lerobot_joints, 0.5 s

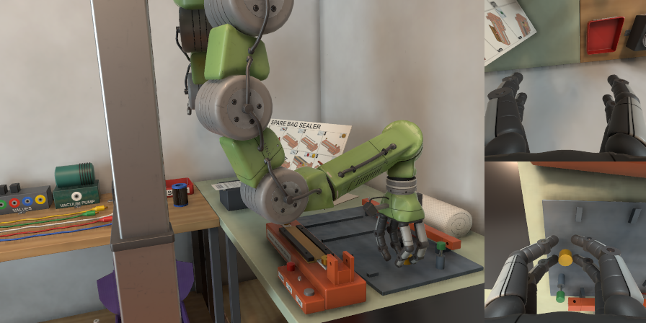R joints -9 -13 24 95 130 134 44, 417 -140 57, 1 0 -100, -10 100 0, 18, tips 18 -17 146, 18 17 147, -18 19 147, -18 -19 147. L joints 80 23 61 37 129 136 42, 185 770 329, 5 25 -97, -99 12 -1, 126, tips 18 74 147, 18 -74 147, -18 -74 147, -18 74 147. Torso joints 813. Base. Camera -116 -852 472, 25 94 -22, 96 -27 -6
{"right_j1.pos": -9.5, "right_j2.pos": -12.5, "right_j3.pos": 24.4, "right_j4.pos": 94.5, "right_j5.pos": 130.4, "right_j6.pos": 133.8, "right_j7.pos": 44.4, "right_grip.pos": 14, "right_thumb_x.pos": 18.4, "right_thumb_y.pos": -17.3, "right_thumb_z.pos": 146.5, "right_index_x.pos": 18.4, "right_index_y.pos": 16.8, "right_index_z.pos": 146.6, "right_middle_x.pos": -18.4, "right_middle_y.pos": 19.1, "right_middle_z.pos": 147.4, "right_ring_x.pos": -18.4, "right_ring_y.pos": -19.2, "right_ring_z.pos": 147.5, "left_j1.pos": 79.8, "left_j2.pos": 23.1, "left_j3.pos": 61.2, "left_j4.pos": 37.5, "left_j5.pos": 129.1, "left_j6.pos": 135.9, "left_j7.pos": 42.2, "left_grip.pos": 100, "left_thumb_x.pos": 18.4, "left_thumb_y.pos": 74.0, "left_thumb_z.pos": 146.6, "left_index_x.pos": 18.4, "left_index_y.pos": -74.1, "left_index_z.pos": 146.5, "left_middle_x.pos": -18.4, "left_middle_y.pos": -74.1, "left_middle_z.pos": 146.5, "left_ring_x.pos": -18.4, "left_ring_y.pos": 74.1, "left_ring_z.pos": 146.5, "t1.pos": 812.7, "forward.pos": 0.0, "left.pos": 0.0, "turn_left.pos": 0.0}

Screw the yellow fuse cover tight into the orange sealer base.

{"right_j1.pos": -21.5, "right_j2.pos": -30.4, "right_j3.pos": 29.2, "right_j4.pos": 113.8, "right_j5.pos": 123.7, "right_j6.pos": 142.2, "right_j7.pos": 52.3, "right_grip.pos": 15, "right_thumb_x.pos": 18.4, "right_thumb_y.pos": -17.6, "right_thumb_z.pos": 146.6, "right_index_x.pos": 18.4, "right_index_y.pos": 17.4, "right_index_z.pos": 146.8, "right_middle_x.pos": -18.4, "right_middle_y.pos": 15.0, "right_middle_z.pos": 146.4, "right_ring_x.pos": -18.4, "right_ring_y.pos": -15.8, "right_ring_z.pos": 146.2, "left_j1.pos": 79.8, "left_j2.pos": 23.0, "left_j3.pos": 61.2, "left_j4.pos": 37.5, "left_j5.pos": 129.1, "left_j6.pos": 135.9, "left_j7.pos": 42.2, "left_grip.pos": 100, "left_thumb_x.pos": 18.4, "left_thumb_y.pos": 74.0, "left_thumb_z.pos": 146.6, "left_index_x.pos": 18.4, "left_index_y.pos": -74.1, "left_index_z.pos": 146.5, "left_middle_x.pos": -18.4, "left_middle_y.pos": -74.1, "left_middle_z.pos": 146.5, "left_ring_x.pos": -18.4, "left_ring_y.pos": 74.1, "left_ring_z.pos": 146.5, "t1.pos": 812.7, "forward.pos": 0.0, "left.pos": 0.0, "turn_left.pos": 0.0}
